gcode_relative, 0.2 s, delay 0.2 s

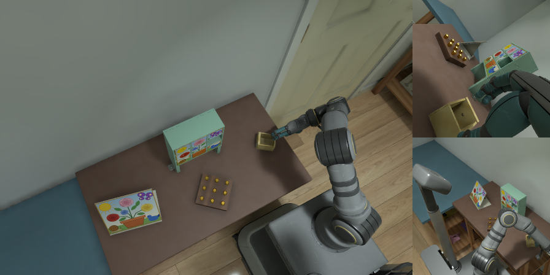R 422 -16 81, 20 37 -91, 10 91 40, 51, tips 12 8 105, 20 71 105, 5 71 105. Base. Camera 144 461 1098, 35 -20 -91, -46 -89 2

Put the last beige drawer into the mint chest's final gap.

G91 G1 X11.7 Y6.6 Z1.5 A-2.5 B0.8 C-9.9 S68.2
